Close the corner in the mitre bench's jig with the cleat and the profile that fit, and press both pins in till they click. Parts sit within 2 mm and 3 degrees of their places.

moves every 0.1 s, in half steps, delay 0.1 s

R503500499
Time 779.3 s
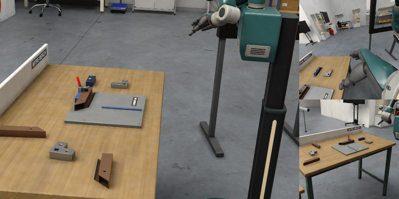C521 R552600751429566524520486597096t515488623i521606624m504606625r487607622l472604602e579519771

hold
Ri501500500r500489501l500498501
Ri502500500m501500500r500458494l502476507
Rm502500500r502436467l506446496
Rm502500500r503448447l507438468
Ri501500500r502475456l504461454
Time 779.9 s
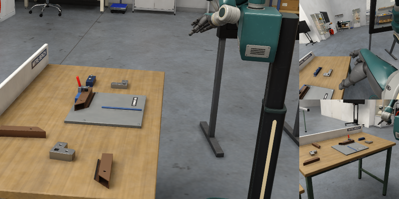C521 R552600751429566524519486597096t515488623i523605624m505606625r488564615l474578609e579519771

Rl502488462
hold
Rr500501495l501501494
Rr500500498l500500498 B500500503
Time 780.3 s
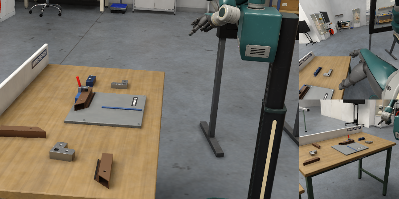C521 R552600751429566524520486597096t515488623i524605624m506606625r490539571l479539561e579519771

Rr500500498 B500499511
Rr500500498 B500497522
Rr500500498 B500495534
Rr500501499 B500494544
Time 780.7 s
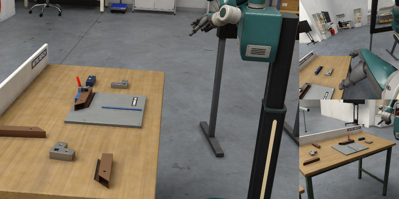C521 R552600749428566522517486598096t515488623i524605624m506606625r490539568l478539560e578519770

Rr500501499 B500493554
B500492562
B500491569
B500490575
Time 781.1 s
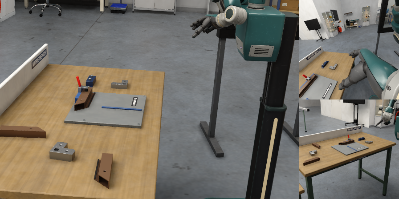C521 R553600740426566511502486599096t515488623i524605624m506606625r490540566l478539560e576519765

B500490579
B500490582
B500489583
B500489583
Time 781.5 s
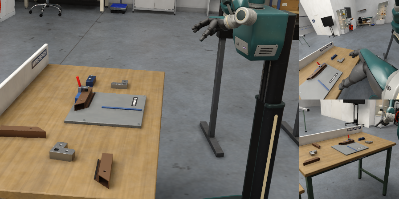C521 R557600727425566494480486597096t515488623i524605624m506606625r490540566l478539560e574519756

B500489580
B501490576
B501491571
B500492564
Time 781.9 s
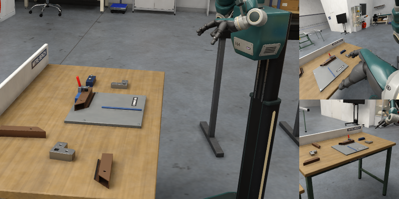C521 R564600714428566477458486590096t515488623i524605624m506606625r490540566l478539560e573519746

B500493556
B500494547
B500495537
B499497525
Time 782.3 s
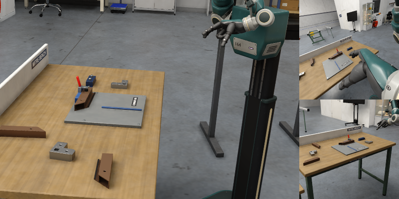C521 R571600705434566464443486581096t515488623i524605624m506606625r490540566l478539560e575519738

B500498514
hold
hold
hold
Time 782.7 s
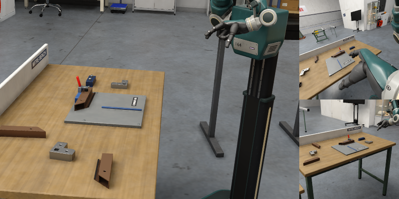C521 R573600704435566462440486578096t515488623i524605624m506606625r490540566l478539560e575519737

hold
hold
hold
R504500498501500496500
R506502495500502490500
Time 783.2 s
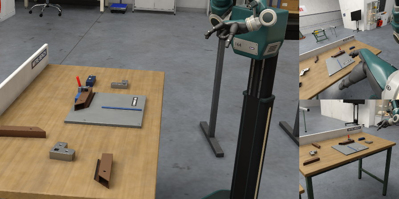C521 R573600704436567462440486578096t515488623i524605624m506606625r490540566l478539560e575519738

R508504491499502484500e465510498
R508504488500502478500e453514497
R509502487499504473500e442518499
R510502482498506467500e436522502
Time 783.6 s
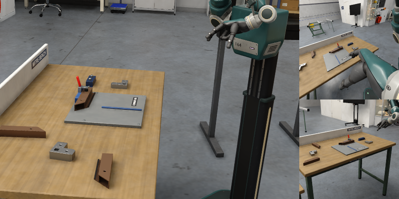C521 R574601702444574463440493579096t515488623i524605624m506606625r490540566l478539560e569521737

R508502481499506463500e426532502
R506500477499508458500e417538504
R500498476497512454500e411548507
R492498473498514450500e406558510
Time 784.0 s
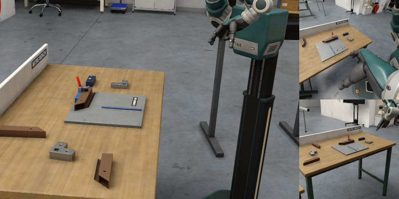C521 R576602697464587465445510583096t515488623i524605624m506606625r490540566l478539560e554527738

R483498471497514447500e401568517
R472498471497518444500e400580521
R459500472498522443500e402590530
R445506474498524440500e405600539
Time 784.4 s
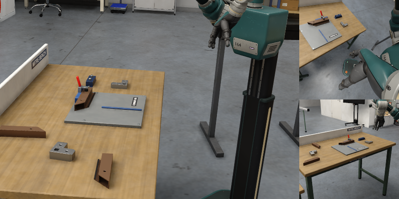C521 R573602691495594466464530588096t515488623i524605624m506606625r490540566l478539560e534541741

R430514478496526442500e411608548
R414522484496532442500e419614558
R400534494498536443500e429618568
R389546506498538443500e441620579
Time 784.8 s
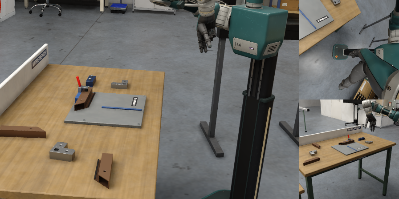C521 R558606687527588462499540592096t515488623i524605624m506606625r490540566l478539560e516562750

R380560519499540446500e454618588
R374572535500544451500e467614594
R372584553502548455500e481606598
R372596573504548459500e494596608
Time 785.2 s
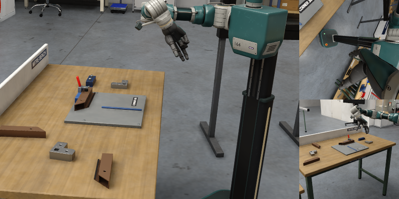C521 R529621694546572449545531584096t515488623i524605624m506606625r490540566l478539560e505592774

R376602592505550465500e505584613
R383602611506550470500e514566614
R391602627508550474500e522552610
R404598640509548480500e526540603
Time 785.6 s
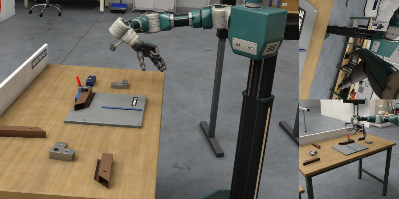C521 R507639712543565437574515565096t515488623i524605624m506606625r490540566l478539560e506604791

R417590649511546484500e533526600
R428576657512544489500e533514593
R439564659515542493500e534504584
R450552657515538496500e534490577
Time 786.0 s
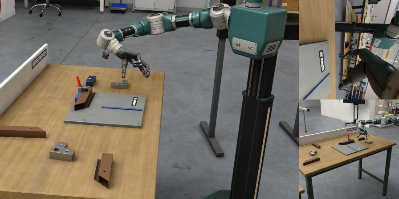C521 R487658748526567430594500535096t515488623i524605624m506606625r490540566l478539560e515610818

R462538651516534499500e531482568
R470524642517530500500e529480556
R477514629516526501500e524478546
R481506616513524502500e524480539
